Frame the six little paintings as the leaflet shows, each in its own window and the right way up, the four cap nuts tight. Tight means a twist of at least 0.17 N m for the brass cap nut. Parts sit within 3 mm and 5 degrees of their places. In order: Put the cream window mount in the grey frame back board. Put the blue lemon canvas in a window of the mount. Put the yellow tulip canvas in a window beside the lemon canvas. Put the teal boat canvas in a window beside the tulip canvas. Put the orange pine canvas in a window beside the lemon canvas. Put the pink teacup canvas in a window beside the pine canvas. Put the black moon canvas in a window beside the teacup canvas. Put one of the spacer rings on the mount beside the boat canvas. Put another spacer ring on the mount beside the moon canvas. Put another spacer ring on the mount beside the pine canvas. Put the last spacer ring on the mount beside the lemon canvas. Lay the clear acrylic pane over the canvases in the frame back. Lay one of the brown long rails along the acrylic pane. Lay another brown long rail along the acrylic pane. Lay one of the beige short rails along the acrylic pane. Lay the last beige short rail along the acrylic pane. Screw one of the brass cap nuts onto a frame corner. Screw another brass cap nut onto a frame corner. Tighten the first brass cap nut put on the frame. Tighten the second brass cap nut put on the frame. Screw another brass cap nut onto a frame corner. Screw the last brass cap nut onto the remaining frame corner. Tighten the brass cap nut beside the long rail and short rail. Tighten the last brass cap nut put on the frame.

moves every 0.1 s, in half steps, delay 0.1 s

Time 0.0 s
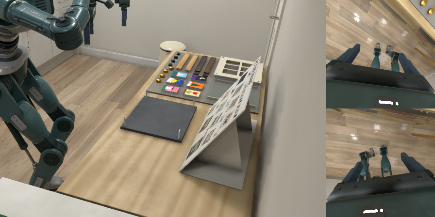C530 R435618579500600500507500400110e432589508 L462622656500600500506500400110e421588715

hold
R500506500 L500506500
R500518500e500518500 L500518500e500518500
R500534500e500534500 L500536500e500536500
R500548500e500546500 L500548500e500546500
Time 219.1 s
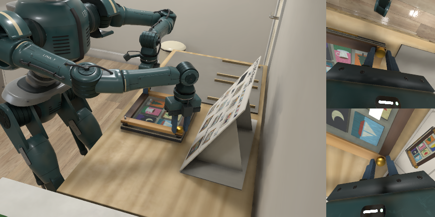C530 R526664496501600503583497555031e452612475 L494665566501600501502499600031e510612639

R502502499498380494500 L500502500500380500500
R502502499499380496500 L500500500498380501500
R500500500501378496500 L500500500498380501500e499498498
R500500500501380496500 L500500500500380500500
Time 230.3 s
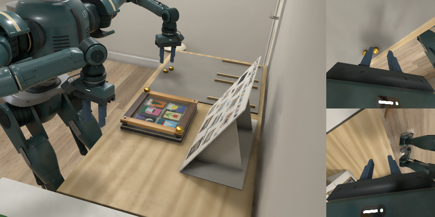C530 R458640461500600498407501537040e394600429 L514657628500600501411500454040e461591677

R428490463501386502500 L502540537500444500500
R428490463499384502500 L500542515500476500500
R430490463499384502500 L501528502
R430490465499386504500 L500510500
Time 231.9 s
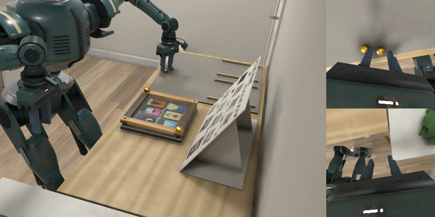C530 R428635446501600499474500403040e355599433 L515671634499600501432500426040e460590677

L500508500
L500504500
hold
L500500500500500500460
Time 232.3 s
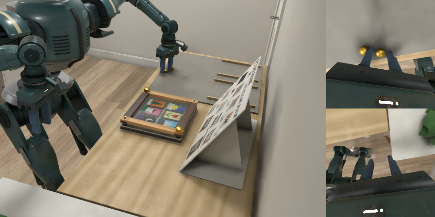C530 R428635446501600499474500403040e355599433 L515673634499600501432500426040e461590677

hold
hold
hold
hold
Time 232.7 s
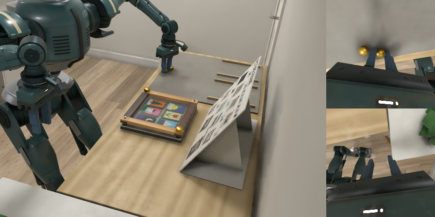C530 R428635446501600499474500403040e355599433 L515673634499600501432500426024e461590677

hold
L500470500
L500436500e473500507
L499410498e474502505
L499406488e488500501
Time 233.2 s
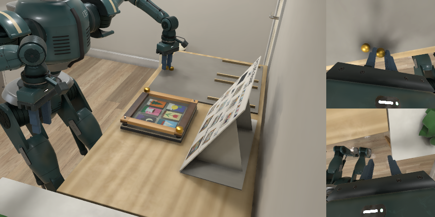C530 R428635446501600499474500403040e355599433 L515666634500600501432500426024e458590678

L499428459e513506501
L497458428
L497482405
L496496391
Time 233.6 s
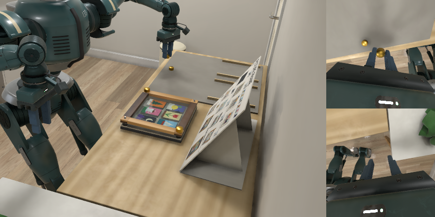C530 R428635446501600499474500403040e355599433 L514651626500600501432501426024e461591677

L493500388498502501500
L491502389
L487502390
L485500390
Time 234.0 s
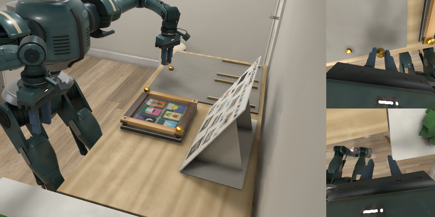C530 R428635446501600499474499403040e355599433 L513651599499600501432500427024e487598666

L479500392
L473500393
L469500392e581524402
L466500395498502501500e570518398
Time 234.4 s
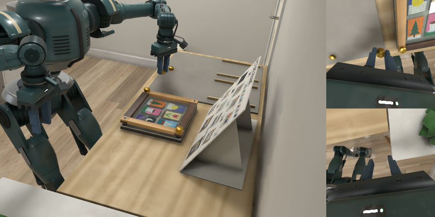C530 R428635446501600499474499403040e355599433 L508651579500600501432500427024e502604652

L460500397e560516393
L454500398
L452500399
L451500401500502500500
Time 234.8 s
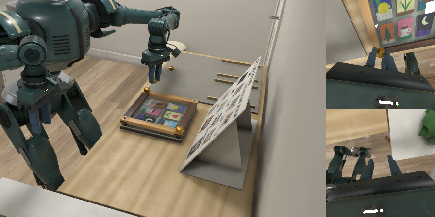C530 R428635446501600499474499403040e355599433 L500651556500600501431500428024e516608628

L449500404
L449500402
L450500399
L451500401e491494389
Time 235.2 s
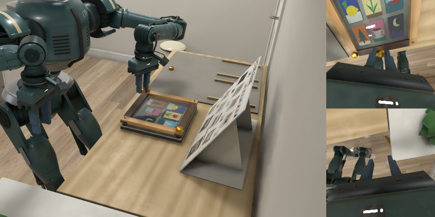C530 R428635446501600499474499403040e355599433 L489651535500600501431501428024e520610601

L452500405498502501500
L456504414
L470520442
L486532473
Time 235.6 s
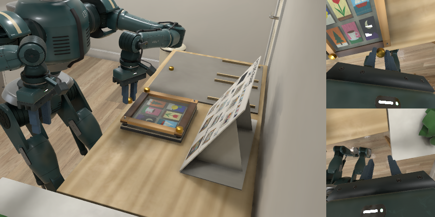C530 R428635446501600499474499403040e355599432 L479651515500600501430501429024e516609578

L496524493
L500508500
hold
hold
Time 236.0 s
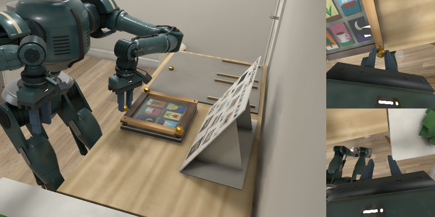C530 R428635446501600499474500403040e355599432 L477656511500600500430500429024e515612575

hold
L500500500
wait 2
L500516500
L502532499
L502534501
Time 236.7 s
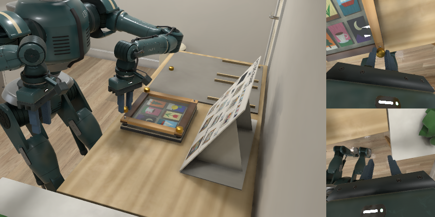C530 R428635446501600499474500403040e355599432 L477658511499600501430500429024e515612575

L502524501
L500520500
L500516500
L500508500
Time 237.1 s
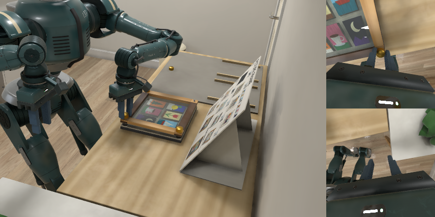C530 R428635446501600499474500403040e355599432 L478664511500600500430500429024e514616576

hold
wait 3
L500504500500500500514
L500504500500500500509
L500502500
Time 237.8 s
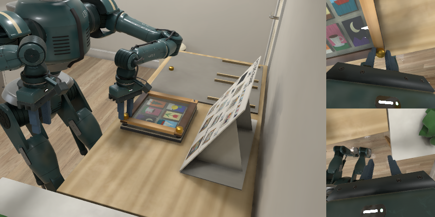C530 R428635446501600499474500403040e355599432 L477665511500600500430500429033e514616576

hold
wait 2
L504476507500496500500
L509456518500488500500
L523462546500474500500
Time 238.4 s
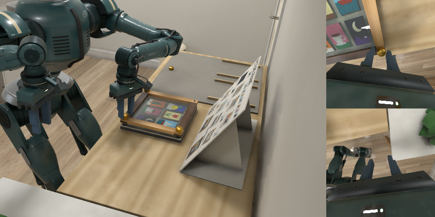C530 R428635446501600499474500403040e355599432 L478661512500600500432500427033e515615576

L539482575500458500507
L547494591500448500500
L548498595500444500500e513496610
L549500597502442499500e506492616
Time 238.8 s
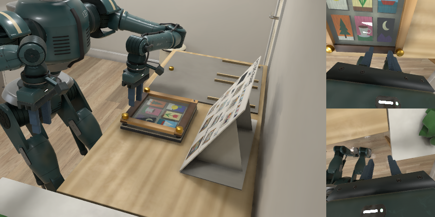C530 R428635446501600499474500403040e355599433 L488657531500600500463500407040e519614598

R500500500 L551500598502442501500e497490619
L551500598501444502500
L549500599500444500500
L547500597502442499500
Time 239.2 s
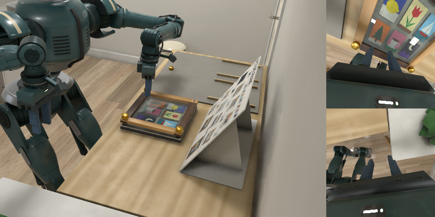C530 R428635446501600499474500403040e355599432 L498657552500600500505500400040e517612624

L547500599502442499500
L544500600500444500500
L540500601500444500500
L536500604502442499500
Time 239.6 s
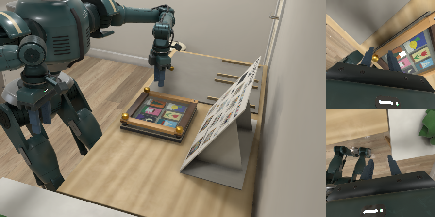C530 R428635446501600499474500403040e355599432 L507657571500600500542500409040e509608643

L534500605502442499500
L531500606500442500500
L526500605500444500500
L523500608502444499500
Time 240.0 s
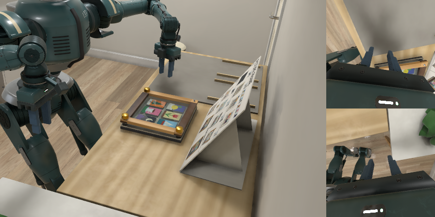C530 R428635446501600499474500403040e355599432 L514657597500600500580500440040e487598666

L521500608502444499500e412466551
L519500609500442500500
L516500607500442500500
L515500608500444500500
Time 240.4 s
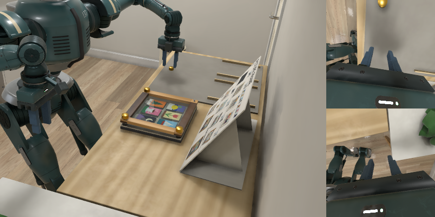C530 R428635446501600499474500403040e355599432 L518657617500600500597500474040e473593673

L516502605500446500500
L516512597502450499500e455488510
L514524581502458499500e472496505
L507538550500474500500
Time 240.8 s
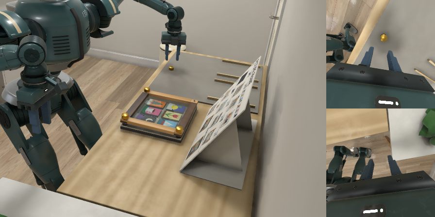C530 R428635446501600499474500403040e355599432 L521659639500600500599500513040e460588677

L501544518500490500500
L501530504
hold
hold
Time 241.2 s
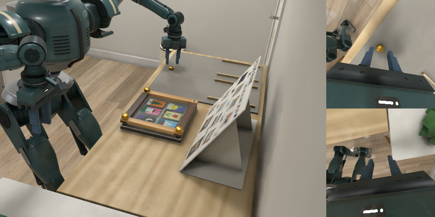C530 R428635446501600499474500403040e355599432 L522666643500600500598500521040e459588677

L499500498
hold
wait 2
L499516498
L498530499
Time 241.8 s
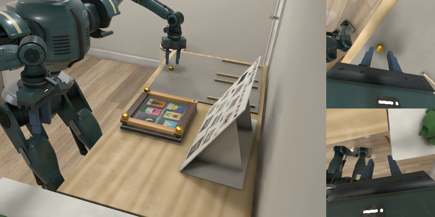C530 R428635446501600499474500403040e355599432 L522667643500600500598500521040e460588677

L498532499
L498526501
L500518500
L500510500
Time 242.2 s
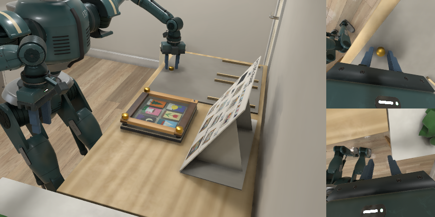C530 R428635446501600499474500403040e355599432 L521672643500600500598500521040e461588677

L500504500
hold
hold
L500500500500500500460
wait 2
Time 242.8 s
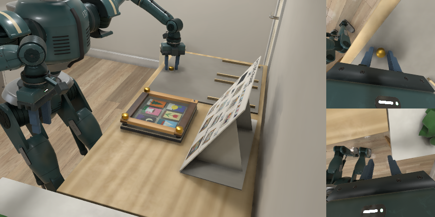C530 R428635446501600499474500403040e355599432 L521673643500600500598500521038e462588677

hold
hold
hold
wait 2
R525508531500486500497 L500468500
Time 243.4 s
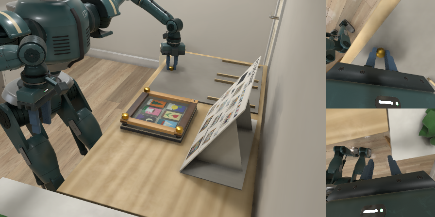C530 R428635446501600499474500403040e355599432 L521673643500600500598500521024e462588677

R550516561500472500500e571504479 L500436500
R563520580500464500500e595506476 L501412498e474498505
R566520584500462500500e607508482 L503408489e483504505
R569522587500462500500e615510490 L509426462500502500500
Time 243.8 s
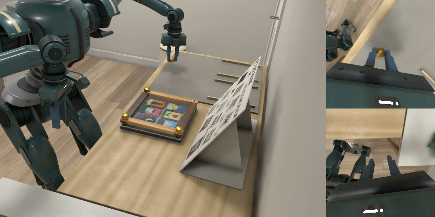C530 R438638459501600499495499400037e368600429 L522659642501600500598499521025e458587677

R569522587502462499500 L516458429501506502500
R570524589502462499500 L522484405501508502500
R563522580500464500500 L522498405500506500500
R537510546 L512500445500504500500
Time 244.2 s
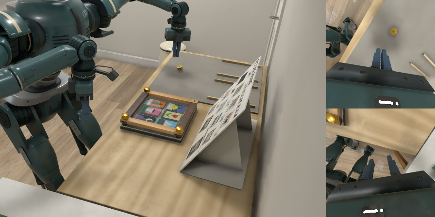C530 R452643478500600499523499403037e394603429 L525651627500600501599500516000e466590676

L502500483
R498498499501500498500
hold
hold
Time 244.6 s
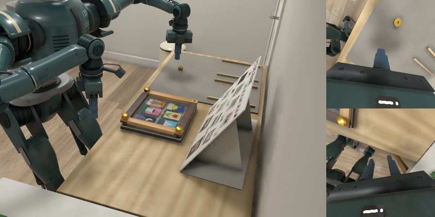C530 R455644482501600499529499404037e402604431 L526651622500600501599500515000e472592674

L503510518519520501540
L504520538538538502500
L508524544546546500500
L510522545546546496500
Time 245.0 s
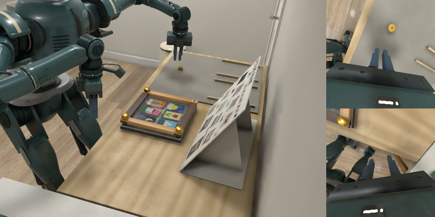C530 R455644482501600499528499404037e401604430 L527654627501598518600500497016e475592672

L510520545545546492500
L511522542544546488500
L515524540541544485500
L514528536537542484500
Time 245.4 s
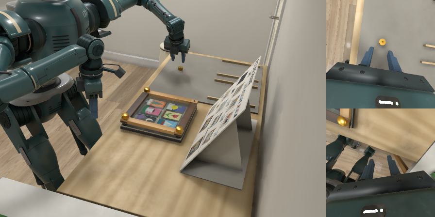C530 R455644482501600499528499404037e401604430 L529658637519586547593500463040e478592671

L509532525525528487500
L505534509511512493500
L502524501
L500510500500500500500
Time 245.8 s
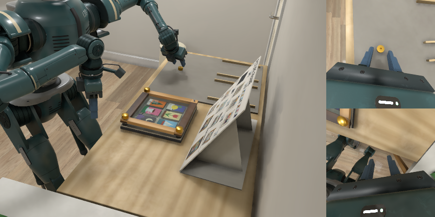C530 R455644482501600499528499404037e401604430 L531665641534577554585500447040e479592671

hold
hold
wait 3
L506510509502500499500
L512520515
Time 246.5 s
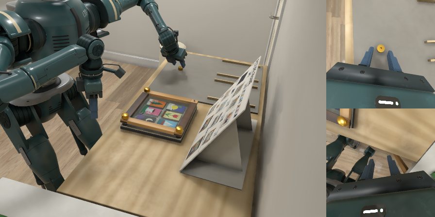C530 R455644482501600499528499404037e401604430 L531666641534577555585500448040e479593670

L512526515
L508522512
L504516507
L503510503
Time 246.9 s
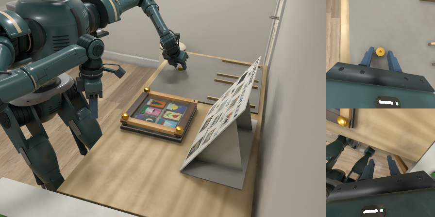C530 R455644482501600499528499404037e401604430 L533670644534576555585500448040e480593670

hold
L500502500
L500500500500500500460
hold
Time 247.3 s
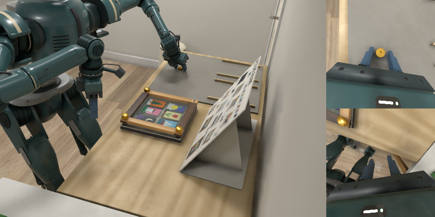C530 R455644482501600499528499404037e401604430 L533672644534576555585500448040e481593670

hold
hold
hold
hold
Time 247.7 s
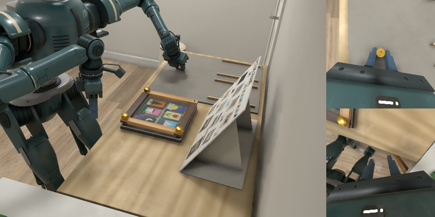C530 R455644482501600499528499404037e401604430 L534672645534576555585500448024e481593670

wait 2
L500496500
L500492500
L500492500491500506500
L500494500479500514500
L499496502470498518500
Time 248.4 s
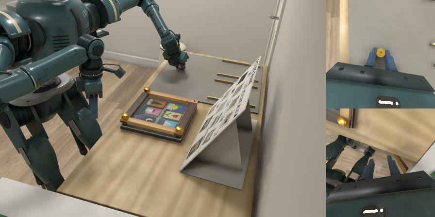C530 R455644482501600499528499404037e401604430 L534671644532578553585501447024e480593670

L498496501466500521500
L499496498463500523500e466490513
L499498498457500526500
L500500500454500529500
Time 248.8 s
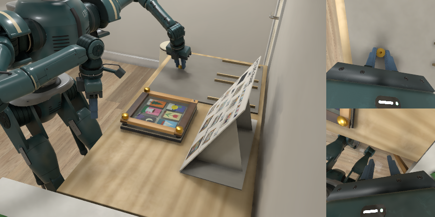C530 R455644482501600499528499404037e401604430 L533670644516594529585501448024e471588674

L499498498452500529500
L499498498450500530500
L499500496450500530500
L499500496450500530500
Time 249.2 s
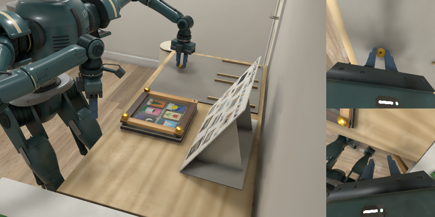C530 R455644482501600499528499404037e401604430 L533669644497600497585501448024e471589674

L497500497452500529500
L497500497454500529500
L497500497456500528500
L499500496459500525500
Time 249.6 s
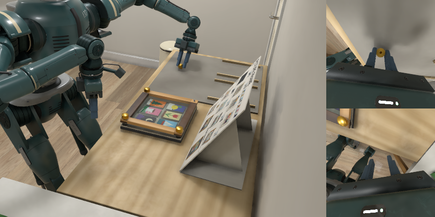C530 R455644482501600499528499404037e401604430 L533669644474587459585501448024e479595671

L499500498464500522500
L499502498470500518500
L498502499475500515500
L498504499486500508500
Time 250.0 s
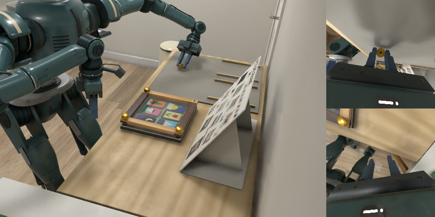C530 R455644482501600499528499404037e401604430 L533669643462571440585501448024e486600667

L500504500495500503500
hold
L500502500
hold
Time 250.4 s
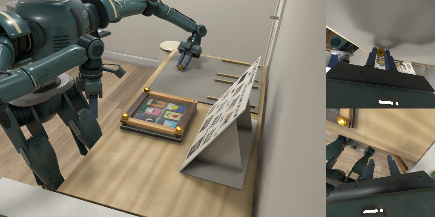C530 R455644482501600499528499404037e401604430 L533670643460565435585501447024e489602665

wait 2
L500502500
L500506500
L500506500
L500504500500500500515
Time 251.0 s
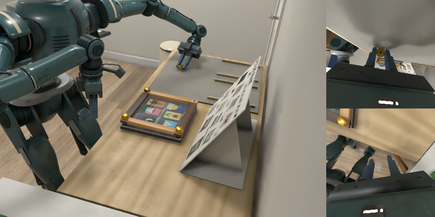C530 R455644482501600499528499404037e401604430 L533671643460565435585501447024e489602665

hold
L500502500
hold
L500500500502500499500
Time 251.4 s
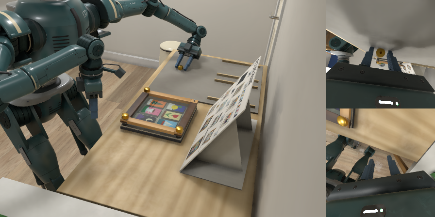C530 R455644482501600499528499404037e401604430 L533671643460565435585501447039e489603664

L500500500511500493500
L500498500521500486500
L500496500528500482500
L501496502534500480500
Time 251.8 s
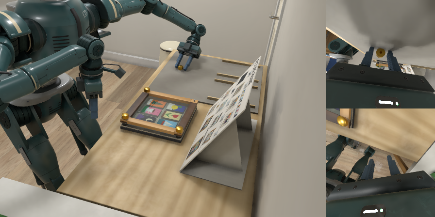C530 R455644482501600499528499404037e401604430 L533671643463572441585501447039e486600667

L501498502539500477500
L500498500543500474500
L502498499544500472500e459476517
L502498499546500471500
